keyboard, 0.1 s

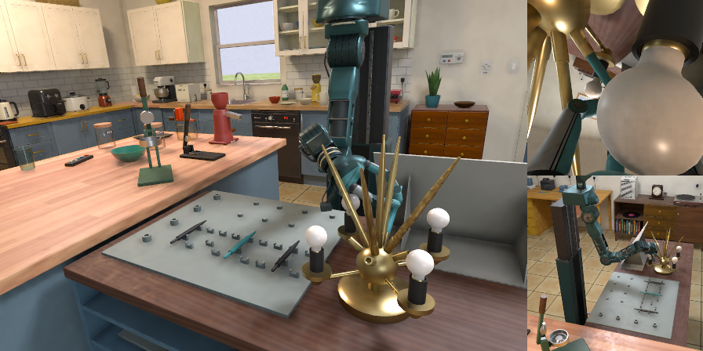R 271 306 692, 81 48 -35, 45 -11 89, 6, tips 0 -7 151, 17 10 152, -6 3 150. Base. Camera 481, -2 31 95, 100 6 0

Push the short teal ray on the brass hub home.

> w1 z21 thumb 0 -5 1 index 4 2 2 middle -6 3 2
